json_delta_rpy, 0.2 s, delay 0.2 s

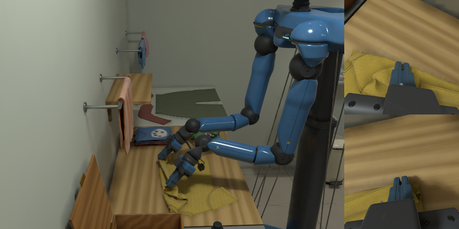R 600 -111 47, 70 -3 -72, -4 -100 0, 3. L 576 158 63, 65 18 -74, 27 -96 1, 3. Base. Camera 663 1422 901, -7 -92 -38, -100 8 -1

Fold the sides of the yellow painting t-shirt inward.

{"right": {"position": {"x": -1.8, "y": -0.8, "z": -4.1}, "rotation": {"roll": -0.2, "pitch": -0.3, "yaw": 0.0}, "grip": 0.01}, "left": {"position": {"x": -4.8, "y": -0.2, "z": -7.2}, "rotation": {"roll": 0.4, "pitch": -0.2, "yaw": 1.2}, "grip": 0.01}}
